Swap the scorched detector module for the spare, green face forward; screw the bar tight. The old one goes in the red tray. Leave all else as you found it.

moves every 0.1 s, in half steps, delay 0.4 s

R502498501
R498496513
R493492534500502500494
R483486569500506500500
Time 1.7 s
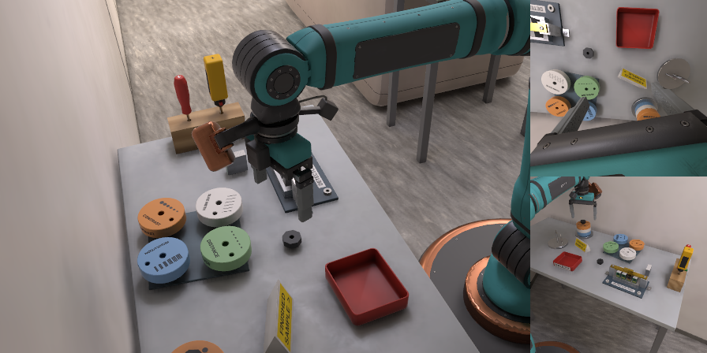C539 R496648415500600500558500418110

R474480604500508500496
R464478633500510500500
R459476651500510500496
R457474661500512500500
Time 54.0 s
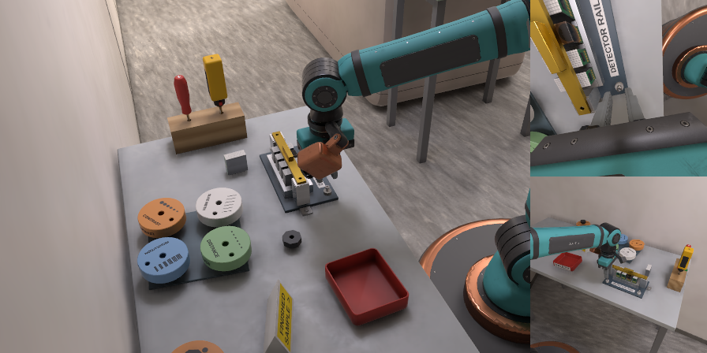C539 R519693482500600500596500527026

R434512559
R461522537
R481526518
R494522507
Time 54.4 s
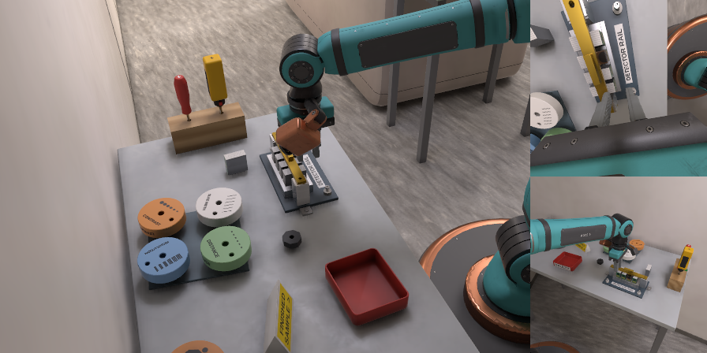C539 R506685493501600500596499527026

hold
hold
hold
R502498501500500500473
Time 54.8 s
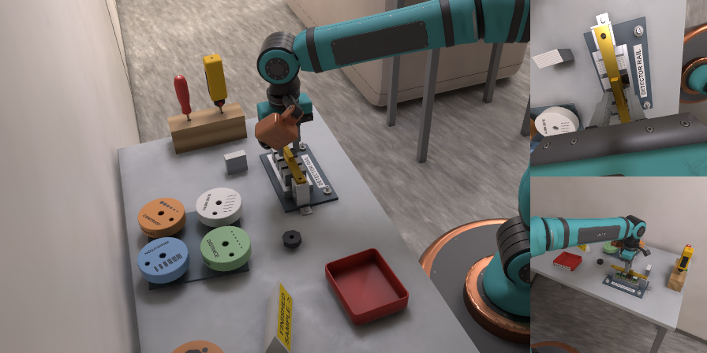C539 R499689499501600500596499527026

hold
hold
hold
hold
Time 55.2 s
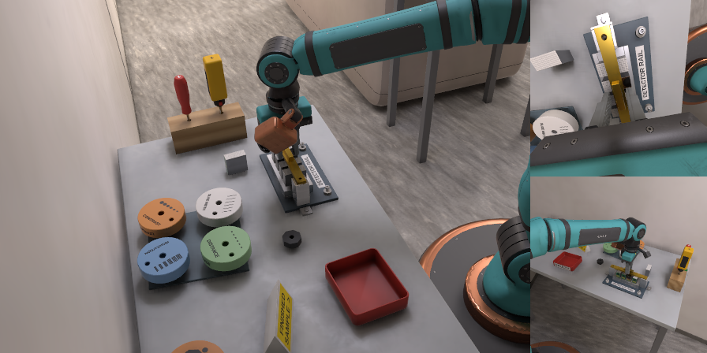C539 R498690499500600500596499527026

hold
R506480500
R512468501
R535464508
R562474517
R596484527
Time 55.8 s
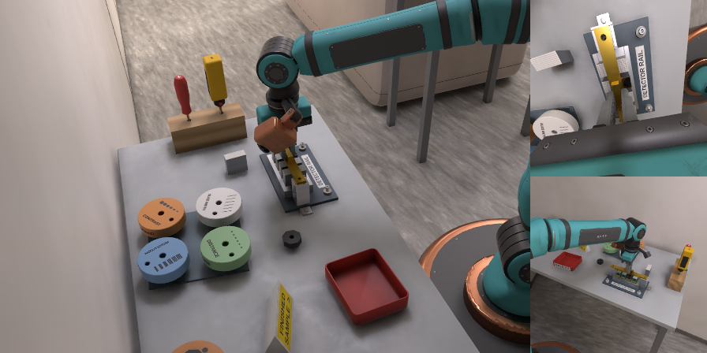C539 R498690499501600500596499527011

R619494533
R620510531
R605530527
R572558518
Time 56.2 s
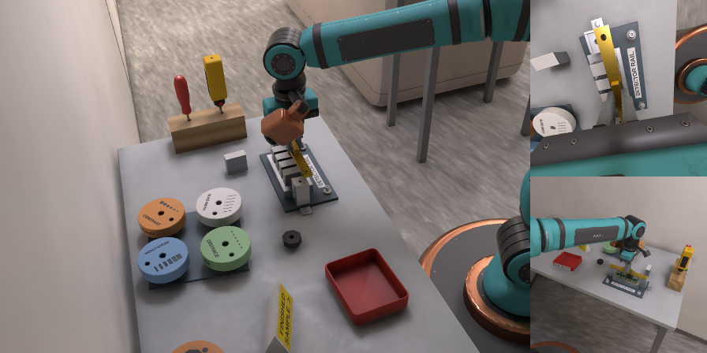C539 R504686500501600500596499527011

R540580511
R520584503500500500500
R508578502
R504560499
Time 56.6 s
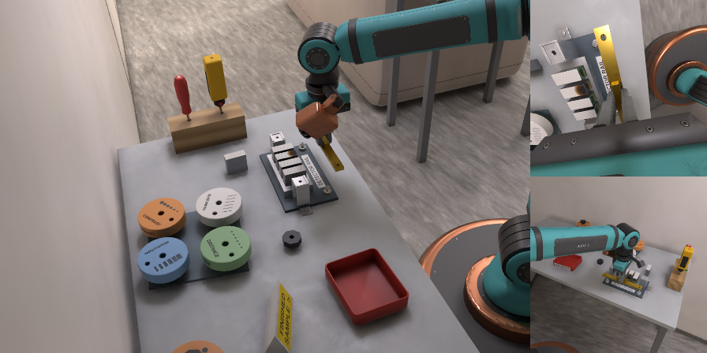C539 R521688505500600500596500527011

R504542499
R504524499
hold
R502502501
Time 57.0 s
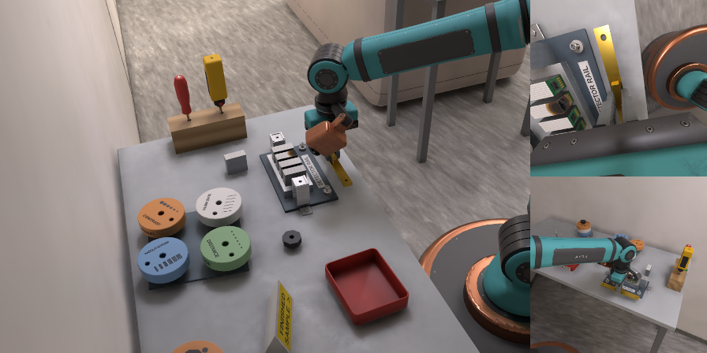C539 R524701506501600500596499527011

hold
hold
hold
hold
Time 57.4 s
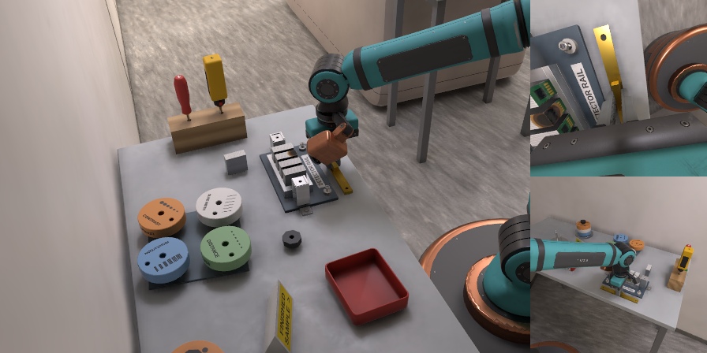C539 R524706506500600500596500527011

hold
hold
R504498499500500500517
hold
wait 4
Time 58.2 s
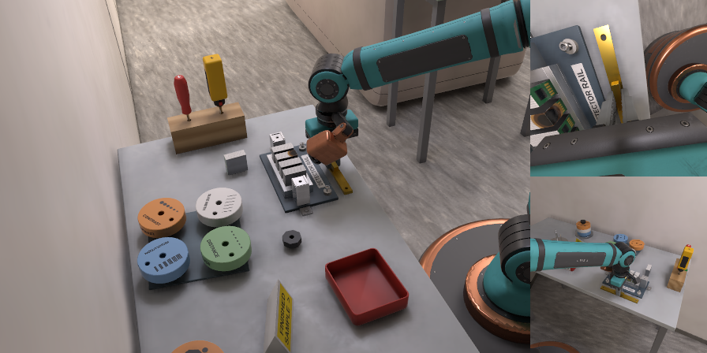C539 R524706506500600500596500527021

R502490501
R502470501
R500442500
R498408499
R486394498500500500538
R460404493
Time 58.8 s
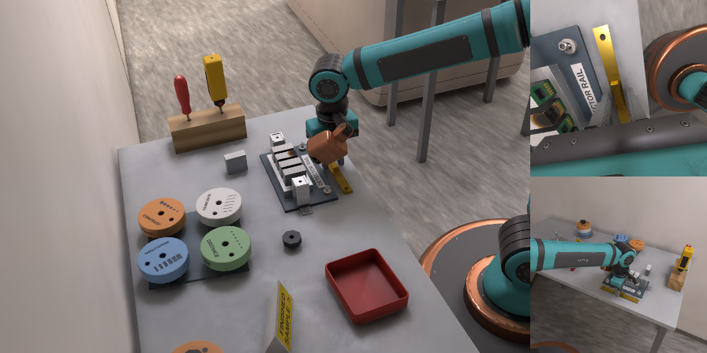C539 R525705506500600500596500527028

R428430490
R390460484
R374484482
R380506483
